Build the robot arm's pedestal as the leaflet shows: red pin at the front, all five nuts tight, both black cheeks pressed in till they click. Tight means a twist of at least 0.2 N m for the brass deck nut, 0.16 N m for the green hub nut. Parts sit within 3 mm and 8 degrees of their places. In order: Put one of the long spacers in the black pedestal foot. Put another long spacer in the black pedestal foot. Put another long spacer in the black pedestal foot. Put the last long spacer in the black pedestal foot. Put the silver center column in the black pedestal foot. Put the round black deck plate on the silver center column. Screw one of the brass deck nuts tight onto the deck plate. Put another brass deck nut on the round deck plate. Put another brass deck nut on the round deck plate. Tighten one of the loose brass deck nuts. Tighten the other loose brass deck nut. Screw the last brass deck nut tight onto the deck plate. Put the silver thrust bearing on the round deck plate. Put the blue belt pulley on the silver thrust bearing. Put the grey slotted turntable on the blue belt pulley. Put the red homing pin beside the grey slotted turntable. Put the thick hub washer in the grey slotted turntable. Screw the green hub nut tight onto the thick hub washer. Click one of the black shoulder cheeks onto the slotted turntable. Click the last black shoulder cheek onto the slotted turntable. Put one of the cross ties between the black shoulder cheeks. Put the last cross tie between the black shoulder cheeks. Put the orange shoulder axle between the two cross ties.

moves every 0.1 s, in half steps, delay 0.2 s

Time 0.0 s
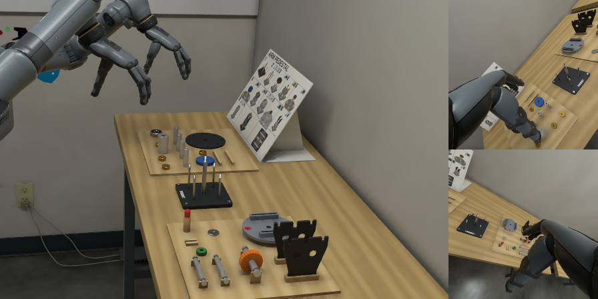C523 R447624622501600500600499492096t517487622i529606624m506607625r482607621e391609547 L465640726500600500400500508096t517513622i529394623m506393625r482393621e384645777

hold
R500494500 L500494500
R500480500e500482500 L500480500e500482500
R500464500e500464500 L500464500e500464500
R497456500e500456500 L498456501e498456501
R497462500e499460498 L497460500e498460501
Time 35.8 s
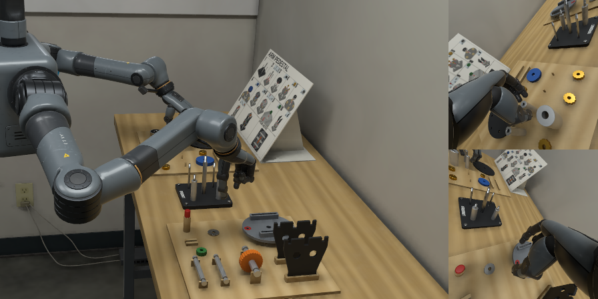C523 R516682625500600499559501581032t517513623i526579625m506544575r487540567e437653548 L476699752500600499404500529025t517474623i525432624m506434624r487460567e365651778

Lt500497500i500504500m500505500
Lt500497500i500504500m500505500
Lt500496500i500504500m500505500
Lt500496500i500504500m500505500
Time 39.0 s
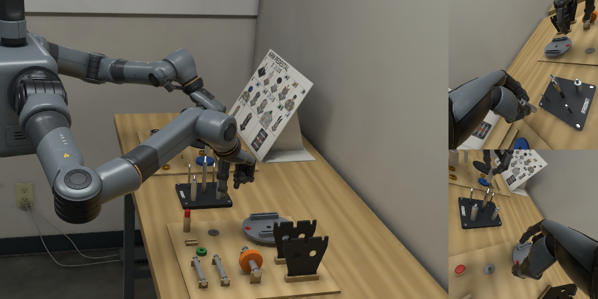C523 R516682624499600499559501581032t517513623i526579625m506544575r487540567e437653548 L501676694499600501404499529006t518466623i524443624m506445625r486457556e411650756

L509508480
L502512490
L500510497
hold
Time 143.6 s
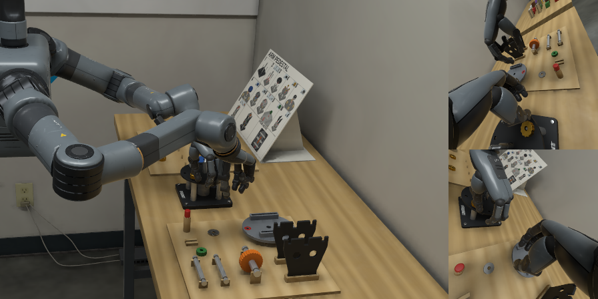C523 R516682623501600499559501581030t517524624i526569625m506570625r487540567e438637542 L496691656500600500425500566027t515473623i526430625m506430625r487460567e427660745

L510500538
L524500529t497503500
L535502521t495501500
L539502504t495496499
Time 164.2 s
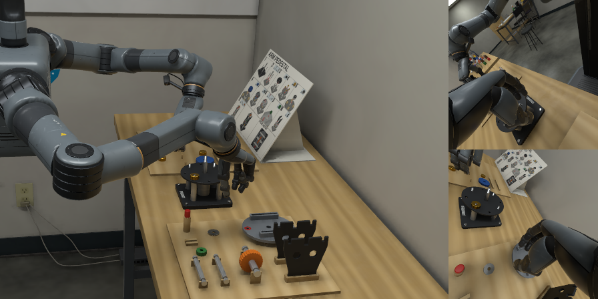C523 R516682624501600499559501581030t517524624i526569625m506570625r487540567e438637542 L478684698500600497509503600038t517481623i526426625m506426624r487460566e406645771

L461538591498468501500
L463536584500470500500
L467532573500474500500
L474532560500480500500
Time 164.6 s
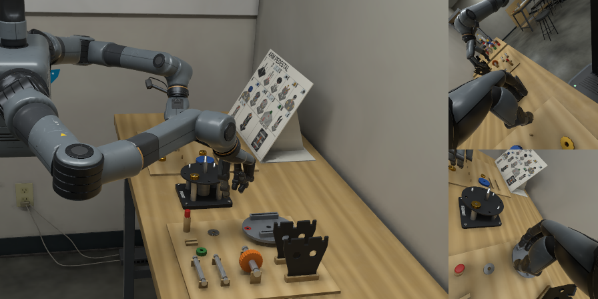C523 R516682624501600499559501581030t517524624i526569625m506570625r487540567e438637542 L470692718500600496484504599038t517481623i526426625m506426624r487460566e385639780

L481534546501484502500
L487536531501490502500
L493534516500494500500
L497526505
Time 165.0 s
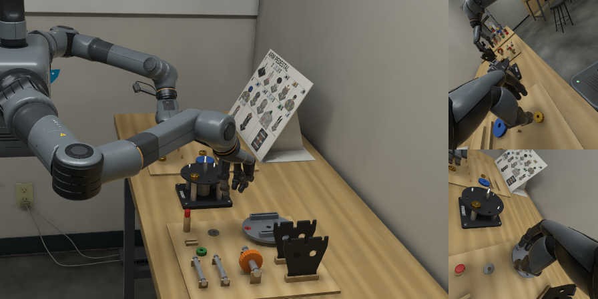C523 R516682624501600499559501581030t517524624i526569625m506570625r487540567e438637542 L465699730501600496470504595038t517481623i526426625m506426624r487460566e377636781

hold
L500502500
L500500500
hold
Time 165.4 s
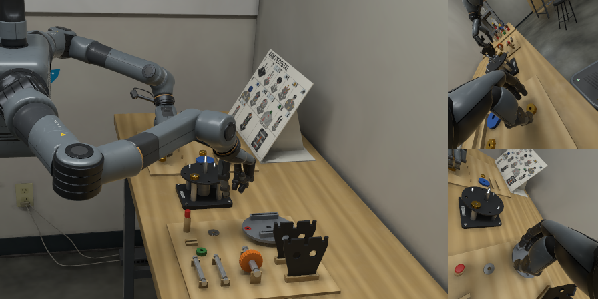C523 R516682624501600499559501581030t517524624i526569625m506570625r487540567e438637542 L464704731501600496469504595038t517481623i526426625m506426624r487460566e376638781

hold
L497510503t500495500i499506499m500504500
L495520504
L497524503500498500500t500495500i499506500m500504500
L500522503t500496500i500504500m500504500
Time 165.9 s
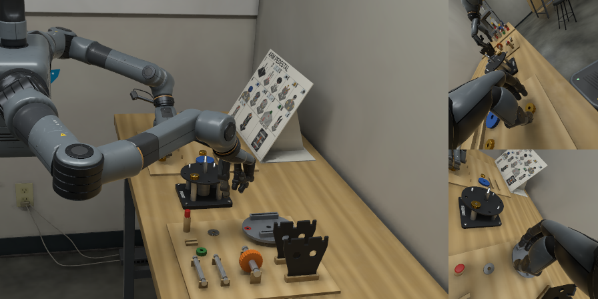C523 R516682624501600499559501581030t517524624i526569625m506570625r487540567e438637542 L464706732501600496469504595032t517478623i526430624m506428624r487460566e376638781

L498514501t500496500i500503500m500504500
Li500505500m500504500
Lt500496500m500504500
Lt500496500i500504500m500504500
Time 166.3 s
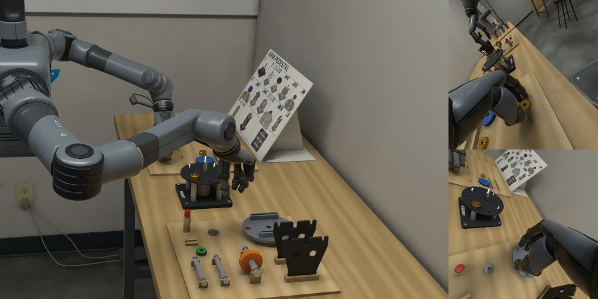C523 R516682624501600499559501581030t517524624i526569625m506570625r487540567e438637542 L464709732501600496468504595024t517474624i525435624m506433624r487460566e376640781

Lt500495500i500505500m500504500
Lt501500500i500501500m500504500
Lm500504501
Lt501495499i500502499m500501500
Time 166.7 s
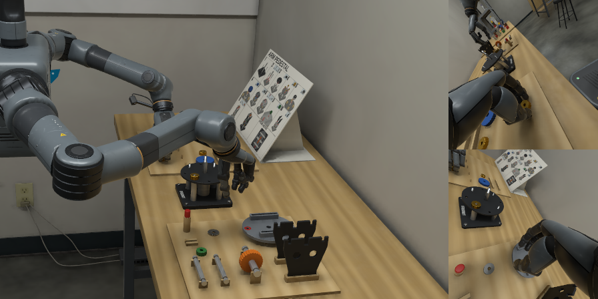C523 R516682624501600499559501581030t517524624i526569625m506570625r487540567e438637542 L463709732501600496468504595019t516473624i525438625m506437624r487460566e376640781

Lt501490498i500504499m500501499r500500498
Lt501486497i500506499m500502498r500500497
Lm500503498
Li499507498m500505498r500500497
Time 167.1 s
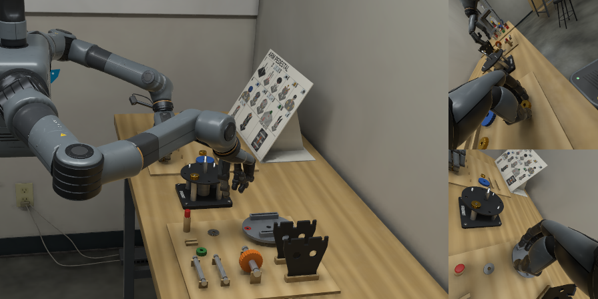C523 R516682624501600499559501581030t517524624i526569625m506570625r487540567e438637542 L464709732501600496468504595018t517472624i525438625m506437625r487460565e376640781

Lr500500497
hold
L500498500r500500497
L502484499
L506464498500498500500
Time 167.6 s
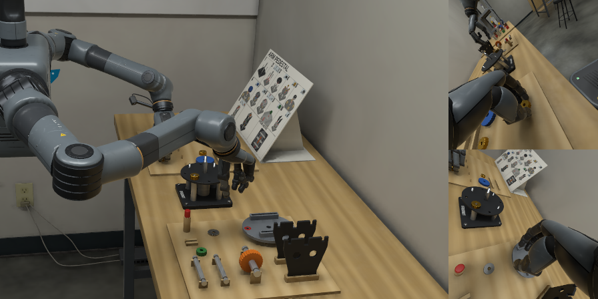C523 R516682624501600499559501581030t517524624i526569625m506570625r487540567e438637542 L463709732501600496468504595016t516471624i525439625m506437624r487460561e376639781

L512446493500492500500r500499498e501470504
L517438486500488500500
L525452477500482500500
L536470471500476500500r500499499
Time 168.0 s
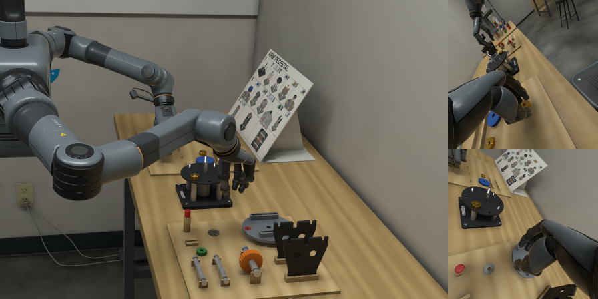C523 R516682624501600499559501581030t517524624i526569625m506570625r487540567e438637542 L465700731501600496464504593016t516471624i525439625m506437624r487459558e376634781

L542482463500470500500
L547480459500466500500
L549478455499464498500
L549478455500462497500
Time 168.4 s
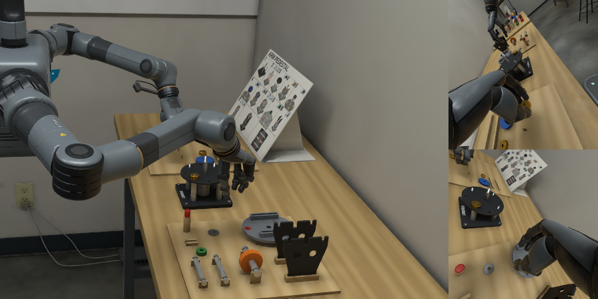C523 R516682624501600499559501581030t517524624i526569625m506570625r487540567e438637542 L473694724501600497447503585016t516471624i525439625m506437624r487458557e381636781

L547478454500462497500
L546478452499464498500
L543478452499462498500
L542480453502462499500
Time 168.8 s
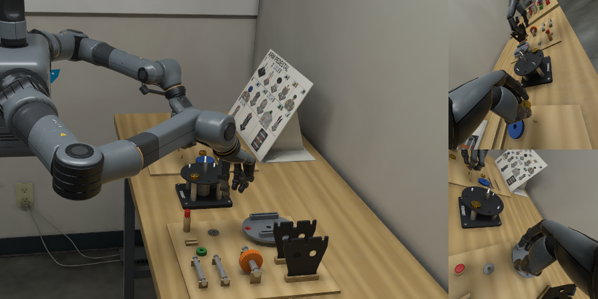C523 R516682624501600499559501581030t517524624i526569625m506570625r487540567e438637542 L483689714502600497426504567016t516471624i525439625m506437624r487458557e389641778

L541478452502462499500
L538478451500462497500
L535480451499462498500
L533480452500464500500
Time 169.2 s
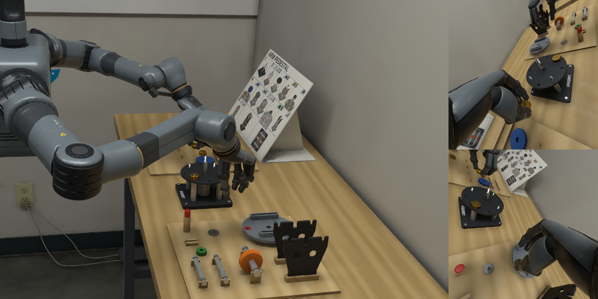C523 R516682624501600499559501581030t517524624i526569625m506570625r487540567e438637542 L492685704503600498410504544016t516471624i525439625m506437624r487458557e401648773

L532478451500464500500
L528478449502462499500
L527478447502462499500
L525480449500464500500e564500445
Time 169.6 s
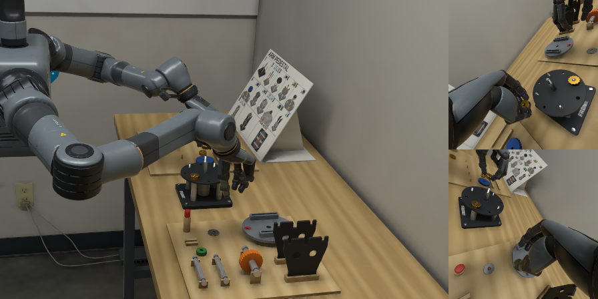C523 R516682624501600499559501581030t517524624i526569625m506570625r487540567e438637542 L499680693504600499402504517016t516471624i525439625m506437624r487458557e414653763

L524480447500464500500e563496441
L522478448500464500500e559496436
L521480450500464500500e554494436
L519484454502466499500
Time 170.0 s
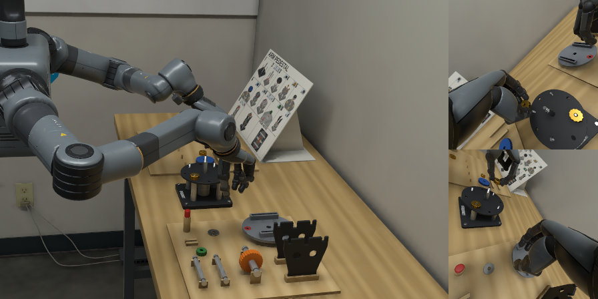C523 R516682624501600499559501581030t517524624i526569625m506570625r487540567e438637542 L504676682504600500401504489016t516471624i525439625m506437624r487458557e428653750

L514496460502472499500
L511512466500478500500
L507540477500484500500
L504560486500490500500
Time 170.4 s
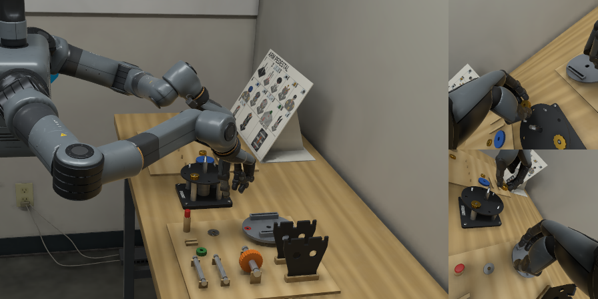C523 R516682624501600499559501581030t517524624i526569625m506570625r487540567e438637542 L508674673504600501406504466016t516471624i525439625m506437624r487458557e435652737

L502558493
L500540497
L499520498
L498506501
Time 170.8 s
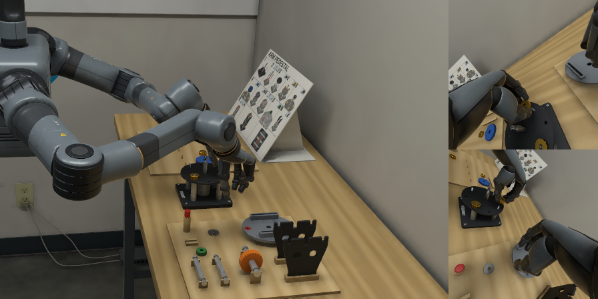C523 R516682624501600499559501581030t517524624i526569625m506570625r487540567e438637542 L509685670504600502408504460016t516471624i525439625m506437624r487458557e435656734

hold
hold
hold
L500504500497498497500
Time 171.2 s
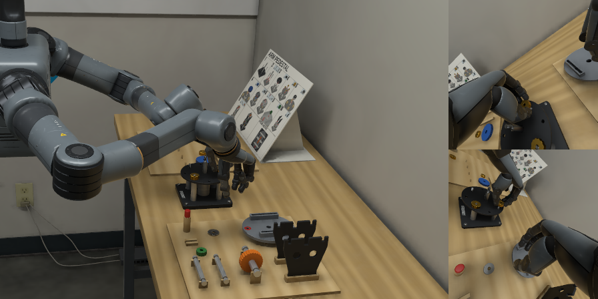C523 R516682624501600499559501581030t517524624i526569625m506570625r487540567e438637542 L509687670504600502408504460016t516471624i525439625m506437624r487458557e434657734

L500508500495498497500
L498510501494500499500
L500510503e496498508
L500510500
L500510500
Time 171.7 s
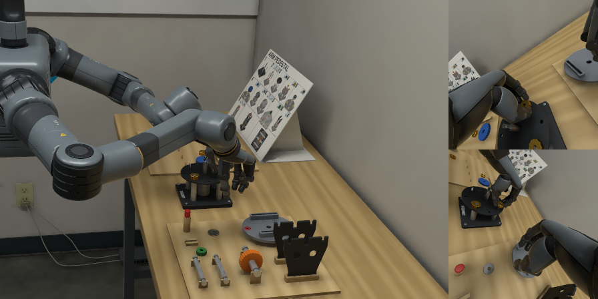C523 R516682624501600499559501581030t517524624i526569625m506570625r487540567e438637542 L509688670505600498409504460016t516471624i525439625m506437624r487458557e433658736

L500508500
L498506501
hold
hold
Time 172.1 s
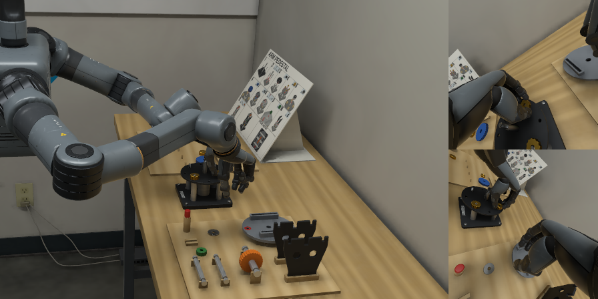C523 R516682624501600499559501581030t517524624i526569625m506570625r487540567e438637542 L509690670505600498408504460016t516471624i525439625m506437624r487458557e433658736

Lt501492498i500505498m500504498
L500498500t500497500i500502500m500501500
Lt500501500i500499500m500499500
L500496500t500501500i500499500m500499500
L498482501t500502500i500498500m500498500
L500464503t500502500i500498500m500497500
L499442508500502500500t500505500i501493500m500494500r500501502
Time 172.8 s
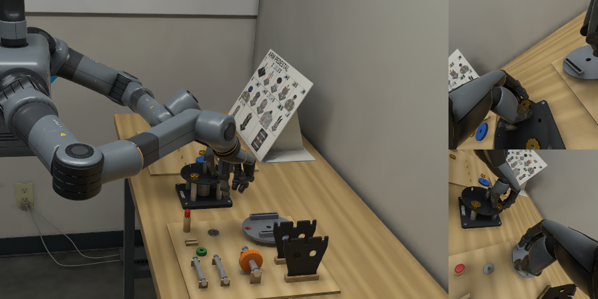C523 R516682624501600499559501581030t517524624i526569625m506570625r487540567e438637542 L509690670505600498408504460020t516472624i525437625m506436624r487458557e433658736

L497428518500506500500t500508500i501489500m500491500r500501505
L492444532500512500500r500502506
L488472546500518500500r500501506e478486552
L485498564500524500500i500499500r500501505
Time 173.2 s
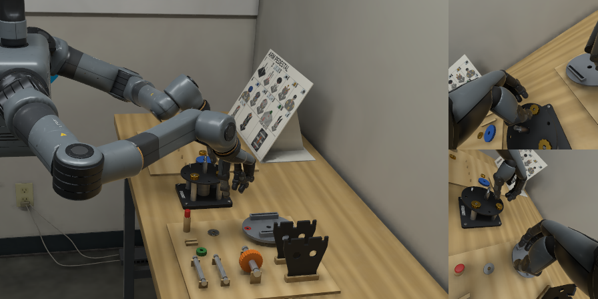C523 R516682624501600499559501581030t517524624i526569625m506570625r487540567e438637542 L509677672505600498407504463033t516478624i526429625m506429624r487459560e433654739

L481514578500530500500t501500500
L477522586502532499500r500500502
L472524590502534499500
L469524592500536500500
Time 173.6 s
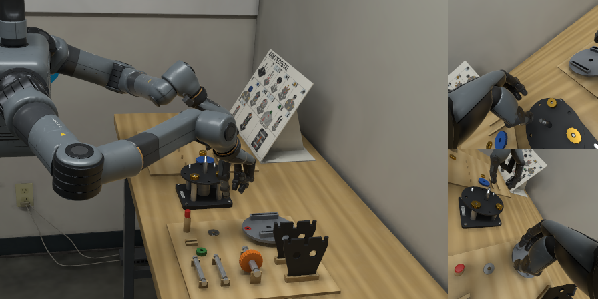C523 R516682624501600499559501581030t517524624i526569625m506570625r487540567e438637542 L505678687505600497402504482038t517481624i526426625m506426625r487460566e422654756

L467522589500536500500e409476572
L463522587500536500500
L458524588500534500500
L453524587502534499500
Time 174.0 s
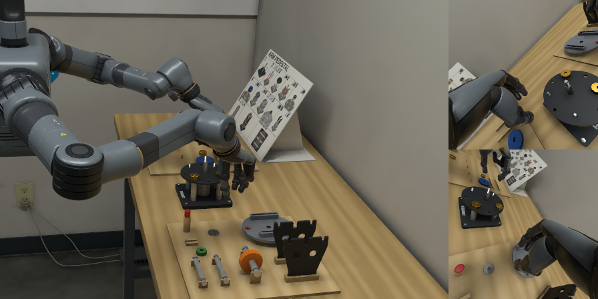C523 R516682624501600499559501581030t517524624i526569625m506570625r487540567e438637542 L499683706505600497400505508038t517480624i526426625m506426625r487460567e402650771

L450524584503536500500
L444524584501536502500
L442524584501536502500
L436524583501536502500
